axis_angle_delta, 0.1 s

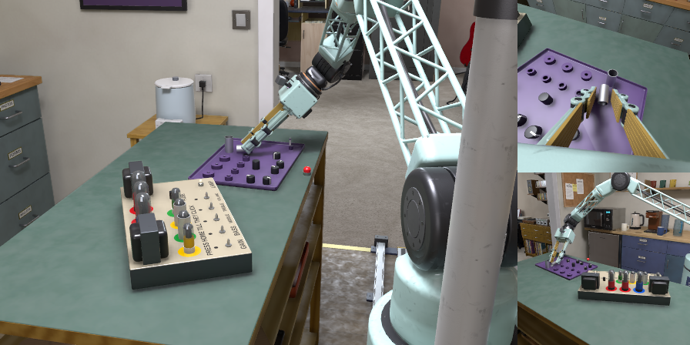R 790 -663 37, 60 39 -70, 55 -84 0, 40. Base. Camera -98 750 595, 48 -80 -37, -86 -52 -1

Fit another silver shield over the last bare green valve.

position: 0.0 0.0 0.0; rotation: -0.79 0.39 -0.47 0.1; gripper: 0.0
base: 0.0 0.0 0.0
